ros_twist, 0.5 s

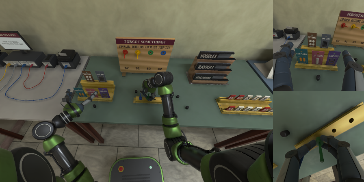R 530 -100 47, 0 0 -100, -55 -84 0, 10, tips 0 -14 144, 12 13 146, -12 14 146. L 486 281 182, 98 -8 -17, -9 -100 0, 126, tips 0 75 145, 12 -74 147, -12 -74 147. Base. Head -3 54. Camera 106 -3 703, 59 -3 -81, -5 -100 0

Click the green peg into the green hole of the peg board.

right_twist: {linear: {x: 0.026, y: -0.004, z: 0.090}, angular: {x: -0.08, y: -0.35, z: 0.03}}
right_gripper: {position: 0.000}
right_thumb: {thumb_x: 0.000, thumb_y: 0.000, thumb_z: 0.000}
right_index: {index_x: 0.000, index_y: 0.000, index_z: 0.000}
right_middle: {middle_x: 0.000, middle_y: 0.000, middle_z: 0.000}
left_twist: {linear: {x: 0.000, y: 0.000, z: 0.000}, angular: {x: 0.00, y: 0.00, z: 0.00}}
left_gripper: {position: 0.126}
left_thumb: {thumb_x: 0.000, thumb_y: 0.000, thumb_z: 0.000}
left_index: {index_x: 0.000, index_y: 0.000, index_z: 0.000}
left_middle: {middle_x: 0.000, middle_y: 0.000, middle_z: 0.000}
cmd_vel: {linear: {x: 0.000, y: 0.000}, angular: {z: 0.000}}
head: {pan: 0.00, tilt: 0.00}
